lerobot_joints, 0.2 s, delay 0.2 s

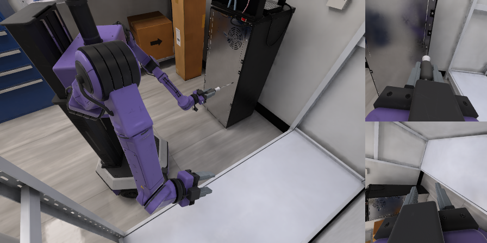R joints 145 25 -45 123 -100 76 57, 440 -445 720, 81 31 -50, -21 -64 -74, 47. L joints 24 28 113 79 -87 94 -98, 580 233 546, 89 46 0, 46 -89 -5, 29. Torso joints 525. Base. Camera 354 -671 1312, 2 65 -76, 100 -6 -3
{"right_j1.pos": 145.0, "right_j2.pos": 25.1, "right_j3.pos": -44.6, "right_j4.pos": 123.1, "right_j5.pos": -99.8, "right_j6.pos": 75.8, "right_j7.pos": 56.9, "right_grip.pos": 50, "left_j1.pos": 23.9, "left_j2.pos": 27.6, "left_j3.pos": 113.2, "left_j4.pos": 78.7, "left_j5.pos": -87.0, "left_j6.pos": 93.6, "left_j7.pos": -97.8, "left_grip.pos": 31, "t1.pos": 524.6, "forward.pos": 0.0, "left.pos": 0.0, "turn_left.pos": 0.0}

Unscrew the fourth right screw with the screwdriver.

{"right_j1.pos": 145.0, "right_j2.pos": 25.0, "right_j3.pos": -44.7, "right_j4.pos": 123.2, "right_j5.pos": -99.8, "right_j6.pos": 75.9, "right_j7.pos": 56.9, "right_grip.pos": 50, "left_j1.pos": 26.3, "left_j2.pos": 27.2, "left_j3.pos": 113.1, "left_j4.pos": 75.3, "left_j5.pos": -84.6, "left_j6.pos": 90.7, "left_j7.pos": -95.5, "left_grip.pos": 21, "t1.pos": 524.6, "forward.pos": 0.0, "left.pos": 0.1, "turn_left.pos": 0.0}
